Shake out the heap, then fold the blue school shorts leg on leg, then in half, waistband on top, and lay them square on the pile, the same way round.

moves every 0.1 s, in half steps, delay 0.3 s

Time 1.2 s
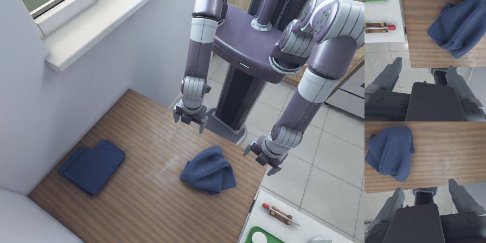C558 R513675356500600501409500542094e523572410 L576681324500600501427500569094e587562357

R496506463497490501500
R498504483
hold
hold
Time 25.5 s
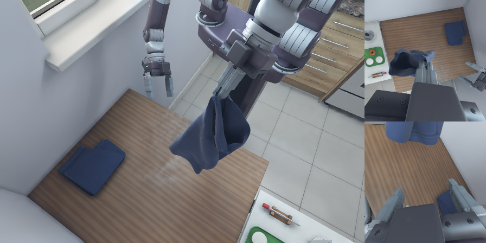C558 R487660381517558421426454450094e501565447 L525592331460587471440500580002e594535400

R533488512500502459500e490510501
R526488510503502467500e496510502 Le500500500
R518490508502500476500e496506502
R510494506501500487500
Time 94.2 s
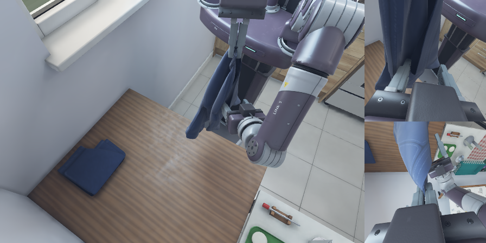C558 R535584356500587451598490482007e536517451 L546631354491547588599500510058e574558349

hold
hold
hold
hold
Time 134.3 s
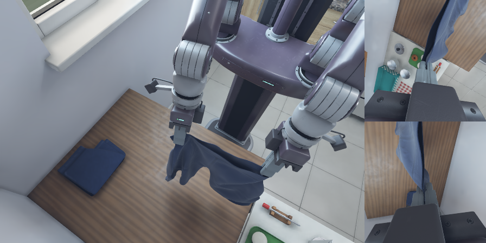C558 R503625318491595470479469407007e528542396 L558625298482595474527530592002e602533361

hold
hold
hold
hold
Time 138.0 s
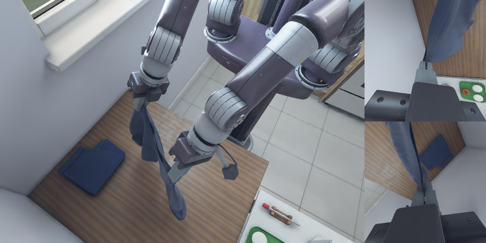C558 R471629350463593497415465460007e522540403 L496629295455584469576554536002e572554351

R478502527505526503500 L426500513494524510500
R478502522503524502500 L431500511497522510500
R481502521503522502500 L434500511497520510500
R483500518502520504500 L440500512497518510500
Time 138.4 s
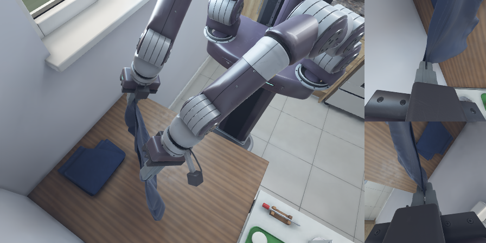C558 R465630355462592506410464475007e519542402 L481630296447580474578559522002e566561349

R487500515502518504500 L447500511498516508500
R489500512502516501500 L456498509498514508500
R490500510502514501500 L463498509499512506500
R492500509502512501500 L472498509499510506500
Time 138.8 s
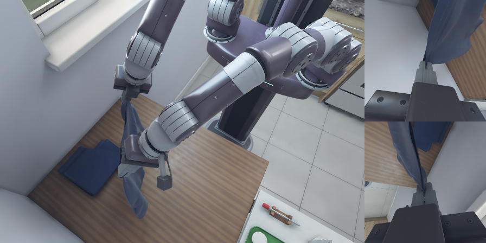C558 R460631359462591516408463491007e516544400 L465631298438576481577564508002e557576346

R496498507 L483500506
R500498504502504501500e492496491 L493498505498504503500e495538497
Le495536497
hold
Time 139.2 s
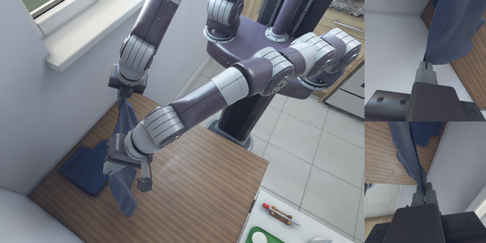C558 R457632361463591520407463499007e514545399 L457631300435574485575566502002e554587345

hold
hold
hold
hold
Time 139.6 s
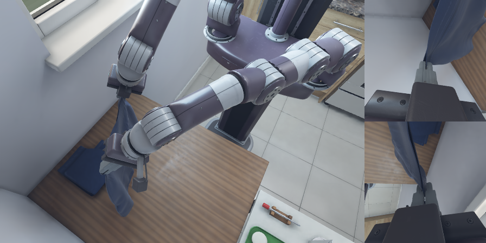C558 R457632362464591521407463500007e513545398 L455631300434574486574567500002e553594345

R504496500
R506496501
R506496501
hold
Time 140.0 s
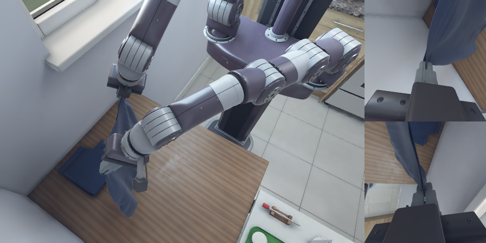C558 R457632362463591521407463500007e513545398 L455631300434574486574567500002e553594345

hold
hold
hold
hold
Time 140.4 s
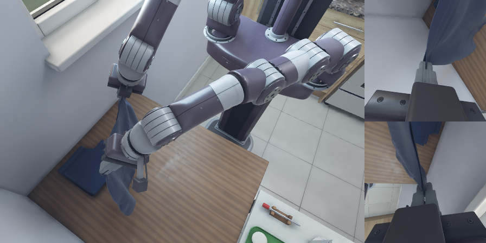C558 R457632362463591521407463500007e514545398 L455631300434574486574567500002e553594345

hold
hold
hold
hold
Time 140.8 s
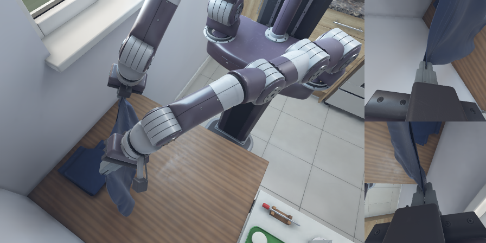C558 R457632362463591521407463500007e514545398 L455631300434574486574567500002e553594345

hold
hold
hold
hold
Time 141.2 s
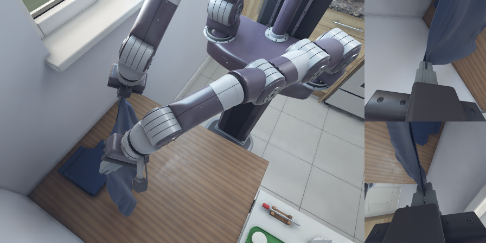C558 R457632362463591521407463500007e514545398 L455631300434574486574567500002e553594345

hold
hold
hold
hold
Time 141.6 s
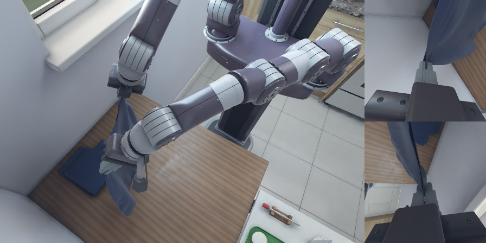C558 R457632362463591521407463500007e514545398 L455631300434574486574567500002e553594345

hold
hold
hold
hold
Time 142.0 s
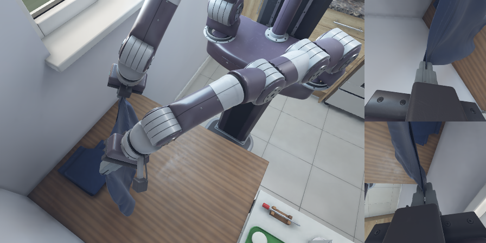C558 R457632362463591521407463500007e514545398 L455631300434574486574567500002e553594345

hold
hold
hold
hold
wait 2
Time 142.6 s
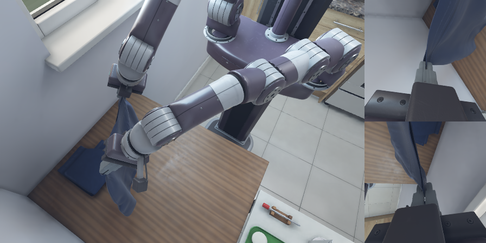C558 R457632362463591521407463500007e514545398 L455631300434574486574567500002e553594345

hold
R506500501 L506500501e503496499
R518512501 L518512501500502500500e508456498
R531528502e501502494 L531528502e521438500
R539536499e505504487 L545536502501500498500e522450501
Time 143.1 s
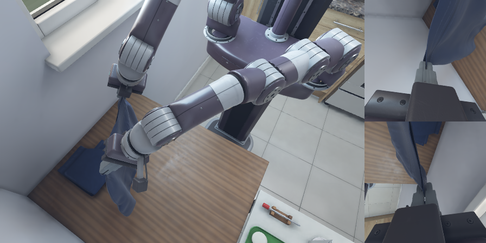C558 R457632362463591521407463500007e514545398 L455631300434574486574567500002e553594345

R544538500e507508483 L547538502502500497500e520470498
R546542501e509508484 L548542500500502496500e518478497
R547546499498500499500 L548546500500502496500e515484495
R548548500 L548548500501502494500
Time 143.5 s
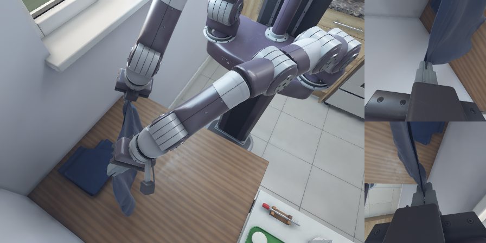C558 R462637362463591521407463500007e515545397 L460637300434574487575567500002e556584345

R552550502 L553550500501500494500
R556552502 L557552500500500491500
R560556500 L562556501501502489500
R562558501 L562560501501502489500
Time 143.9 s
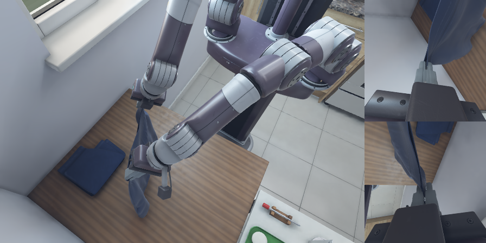C558 R471647361463591521407462500007e518547393 L470647300436576488577564500002e560579345

R562560501 L563562499500502488500
R564562500 L564564500501502487500
R566562501 L566562501501500487500
R564560500 L567562499501500487500
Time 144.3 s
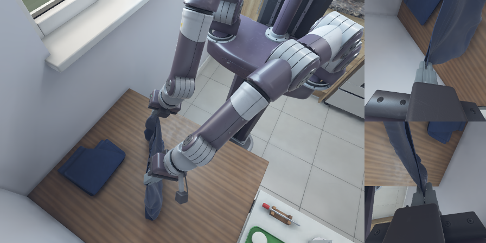C558 R483659361463591521407462501007e521552388 L482659300441580489581559500002e564579343

R564560502 L564562500501500487500
R562560501 L562560501501500487500
R561558502 L562560501501502487500
R559556501 L562558501500502488500
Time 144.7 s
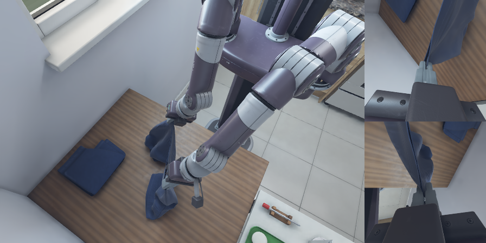C558 R496673361463590521407462501007e527560381 L495673300449585490586551500002e567581342

R559556501 L560556500500500488500
R557556500 L559556501500500488500
R557556500 L559558501500500491500
R557556500 L559556501500500491500
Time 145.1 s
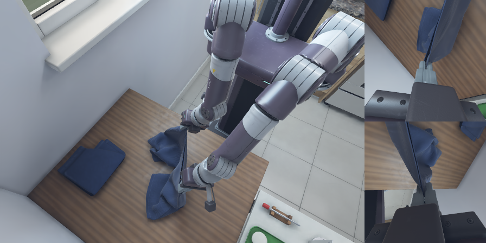C558 R511687361463590521407462501007e537572374 L510687300457590492590543499002e570587339

R556556502499500497500 L559556501500500491500
R556556502 L558556499500500491500
R556554502 L557554500500500491500
R555552501498500496500 L557552500499500490500
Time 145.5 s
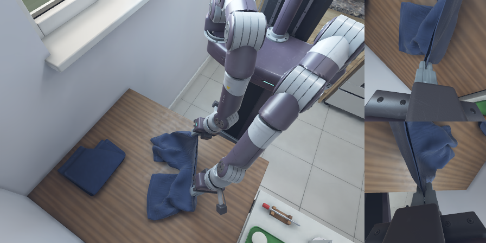C558 R523700361463590522407462501007e546583370 L522700300464593493593536500002e574594337

R554550503 L556550502499500490500
R552546502 L554548503500500491500
R550542501499500497500 L550544501500500491500
R548540500500500496500 L550540501500500491500
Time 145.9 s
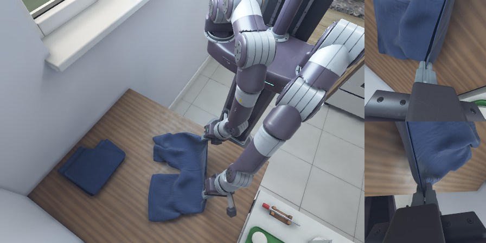C558 R533710361464591521407463501007e552591368 L532710300469595493595531500002e577600336

R546536501 L547536502501500489500
R543532501499498495500 L546532501501500489500
R543530501495498493500 L545528502502502492500
R541528500493498492500 L543526501502502492500
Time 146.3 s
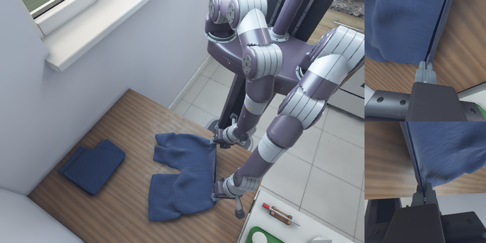C558 R545721361466591522406465501007e562603368 L545721300475597494597525500002e581608333

R540524502493498492500 L540524502503500490500
R538520501492498491500 L537522503505500491500
R534518501492498491500 L534516501505500491500e520526505
R520510502495500493500 L522508501
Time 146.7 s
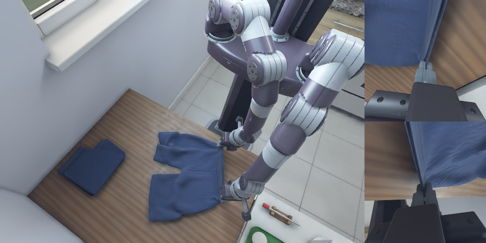C558 R554727361469593519405469500007e567608370 L554728300481598497598519499002e584611331

R508502502498500496500
R501498503
hold
hold
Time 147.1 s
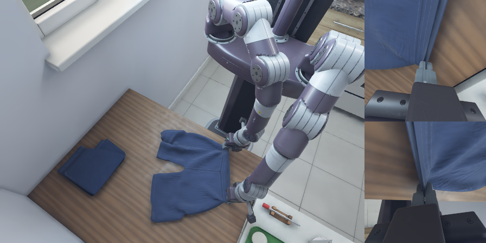C558 R560731361474595514404473500007e569609371 L560731300485599500599515500002e587615331

hold
R501500503500500500510
R502500504500500500528
R503498502
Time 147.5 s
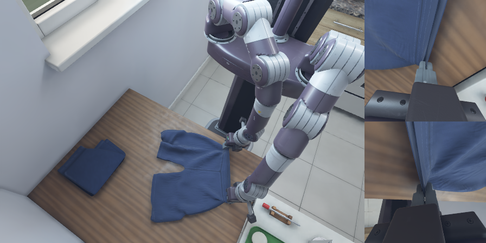C558 R560731361474596514403474500007e569609371 L560731300486599500599514500002e587615331

R503496502500500500505
R504488500
R506476501500500500505
R505460503
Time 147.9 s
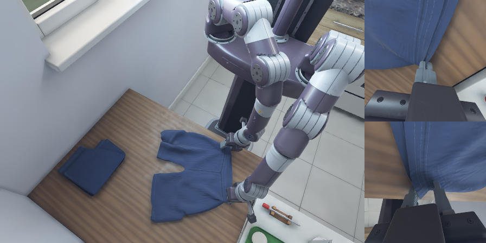C558 R561731361474596514403474500040e569609371 L560731300486599500599514500002e587615331

R505446503500500500505
R505442503
R502442504500500500505
R498446503498500496500
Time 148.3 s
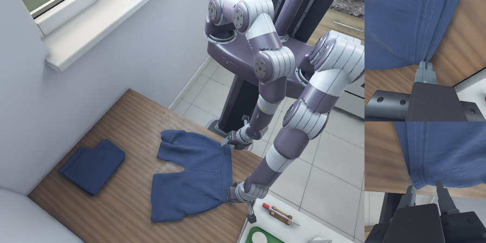C558 R562725361474596514403474500050e570604371 L560731300486599500599514500002e587615331

R495452501497502494505e488448500
R488454505497502494500
R483454506497502494505
R476456509495500493500
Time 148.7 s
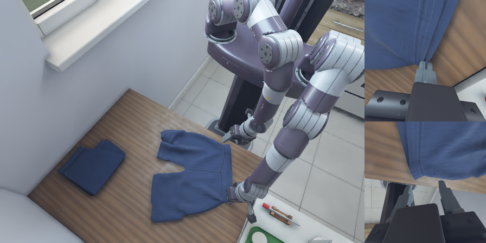C558 R563713361476596513403476501060e570592373 L560731300486599500599514500002e587615331

R469454510495500493505
R463454513497502494500
R457454515498502492504
R452454516496502491500
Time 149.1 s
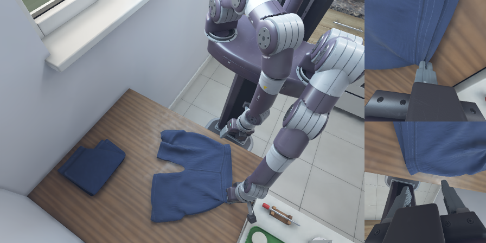C558 R557702362482598509402482502070e563579374 L560731300486599500599514500002e587615331

R444454517495500493505
R439454518497500494500
R435454518497502494505
R429454519497502494500
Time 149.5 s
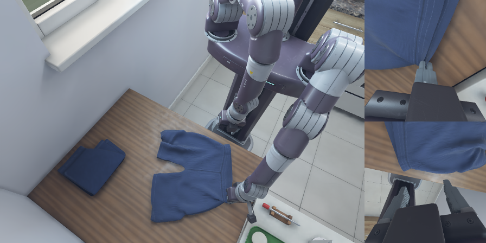C558 R547693364489599506401489504079e552568377 L560731300486599500599514500002e587615331

R424456521497500494505
R418456522497502494500
R414454522494502494505
R409454522496502495500
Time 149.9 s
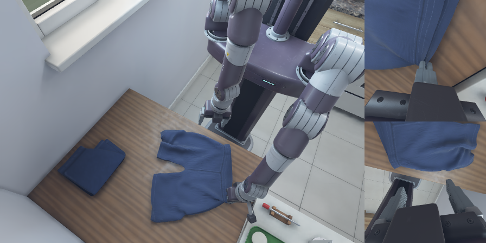C558 R532683368494600504400494504089e537558381 L560731300486599500599514500002e587615331

R412458521497500494500
R444474514
hold
R499498502
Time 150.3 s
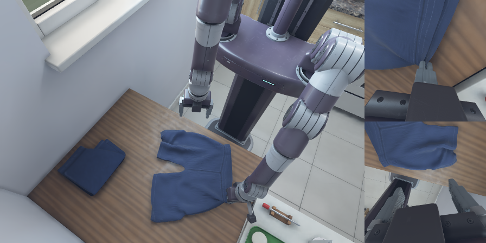C558 R516675372499600500400499506094e524551386 L560731300486599500599514500002e587615331

hold
R502498501
hold
R499500502
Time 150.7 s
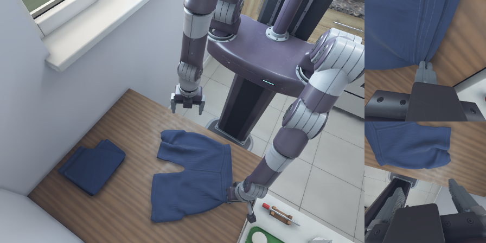C558 R511673373500600500400500505094e519548389 L560731300486599500599514500002e587615331

R496500502
hold
hold
R502498501
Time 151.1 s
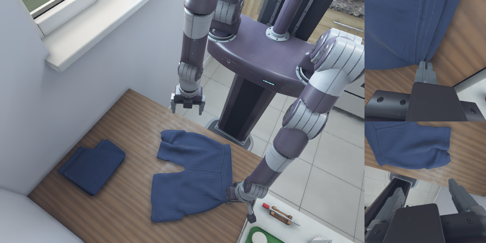C558 R511673373500600500400500505094e519548389 L560731300486599500599514500002e587615331

hold
R489516503500500500485
R466550508
R448574510500498500481
R445580508
R449578508499498502485
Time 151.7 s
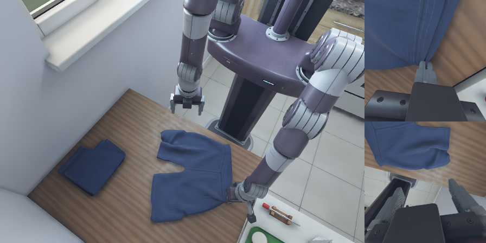C558 R509676373500600500400500505079e515553387 L560731300486599500599514500002e587615331

R454574508499498502500
R458570508497498501485
R463568509499498502500
R467564506500496500484
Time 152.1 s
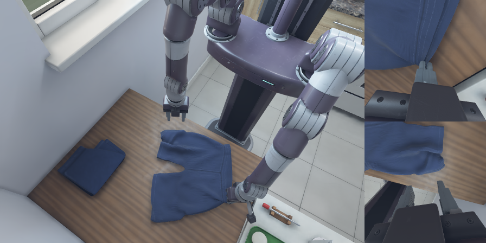C558 R497693374500600501400500504049e503568383 L559731300486599500599514500002e587615331

R472560505
R477558503499498502489
R485556503497498501500
R491554504
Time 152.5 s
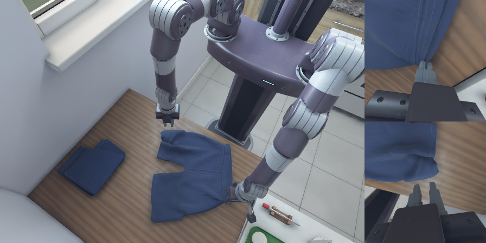C558 R490707376501600501400501502018e495582382 L560731300486599500599514500002e587615331

R495550504
R496546502
R499544502e492546493
R499542502e493544492
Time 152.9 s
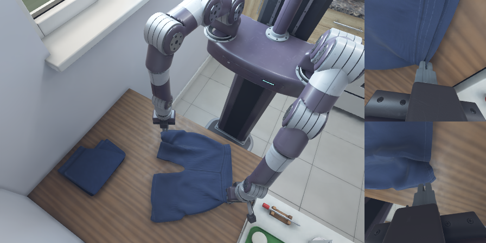C558 R487720377501600500400501501003e492594382 L560731300486599500599514500002e587615331

R501540503e494542494
R501530503e499532497
hold
R501500503 L501498503501500498500
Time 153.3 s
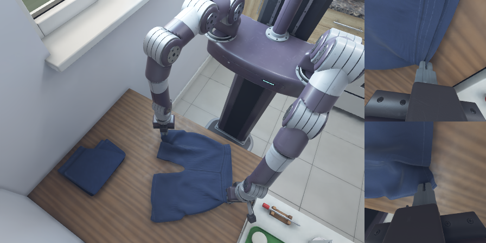C558 R486728377501600500400501501003e490602382 L560731300486599500599514500002e587615331

hold
hold
hold
R502502501
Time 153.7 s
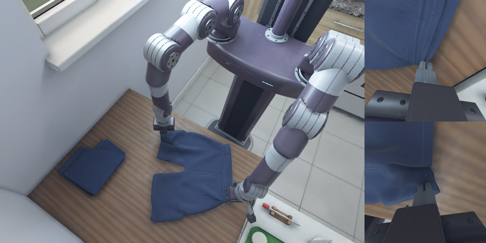C558 R486733377500600500400500501003e490606382 L559731300486599500599514500002e586615331

R502506501
R502508501
R500508500
hold
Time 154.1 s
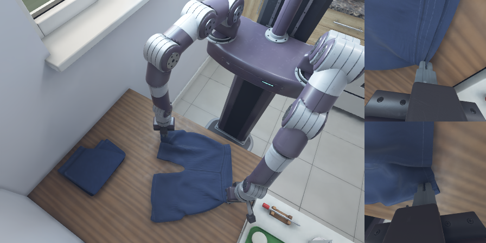C558 R486733377500600500400500501003e490606382 L559731300486599500599514500002e586615331

hold
hold
hold
R501502503
R502504504 L502498501
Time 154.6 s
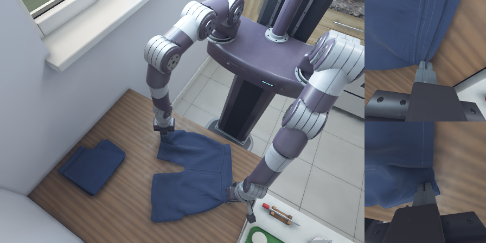C558 R486734377500600500400500501003e490607382 L559731300486599500599514500002e586615331

R501504505
R500504507
R500504512
R499504513
R501504514
R500504516
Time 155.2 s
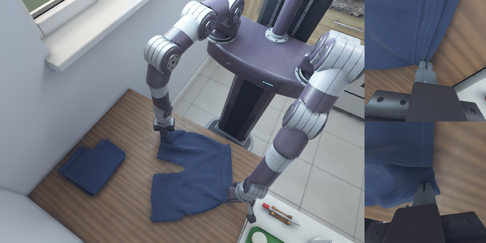C558 R486735378500600499400500501003e490608382 L560731300486599500599514500002e587615331

R499504518
R498504520
R497504521
R496504523
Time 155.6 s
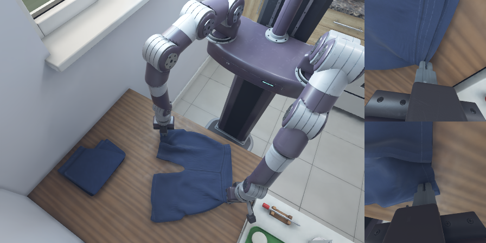C558 R485735380500600499400500501003e489608383 L560731300486599500599514500002e586615331

R497504526
R496504528
R496504528
R496504528
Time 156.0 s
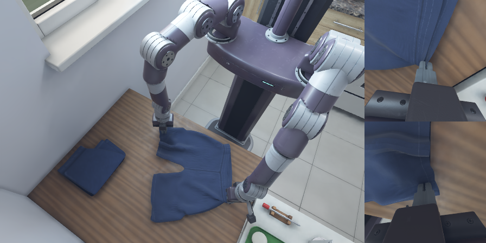C558 R484735384500600499400500501003e487608385 L560731300486599500599514500002e586615331

R498504520
hold
hold
hold
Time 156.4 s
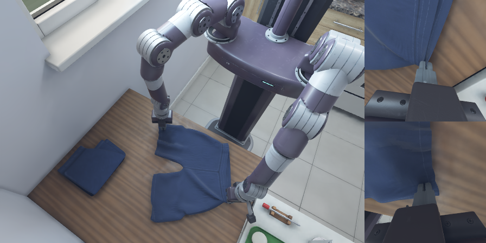C558 R483735389500600499400500501003e483608389 L560731300486599500599514500002e586615331

hold
R501486503 L502498501500500500511
R501468503 L503498502500500500523
R501460503 L506498501
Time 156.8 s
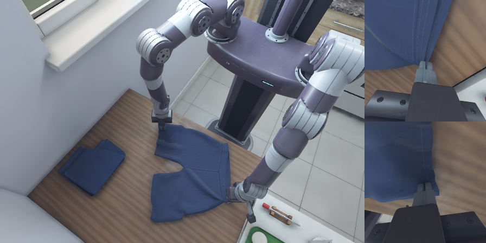C558 R483735389500600499400500501003e483608389 L560731300486599500599514500002e586615331

R501458503 L506498501500500500505
R502460501 L506490501
R502462501500498500506 L509478500499500502505
R502464501500488500500 L512464500
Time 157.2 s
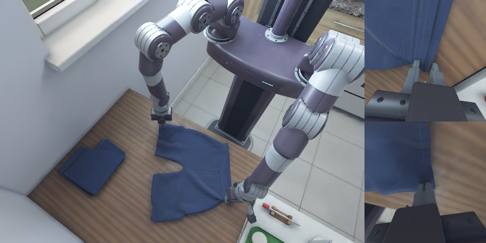C558 R483727389500600500400500501003e483600389 L560731300486599500599514500030e587615331

R503466499500480500505 L513456501500500500505
R502466497500476500500 L511452501
R503466495500476500505 L511454504501498498500
R502466492500476500500 L510458506501488498500
